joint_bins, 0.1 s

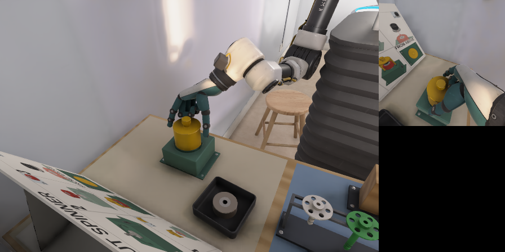R joints 12 5 98 -26 -74 86, 525 -342 115, 49 11 -87, 24 -97 1, 64, tips 17 -7 124, 14 100 125, 6 44 68, -10 41 59, -22 41 53. Torso joints 398. Base. Camera 861 -9 486, -57 -55 -61, -65 76 -8

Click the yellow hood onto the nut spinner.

128 128 128 128 128 128 162 128 128 128 128 128 128 128 128 129 128 127 130 128 128 129 128 128 128 128
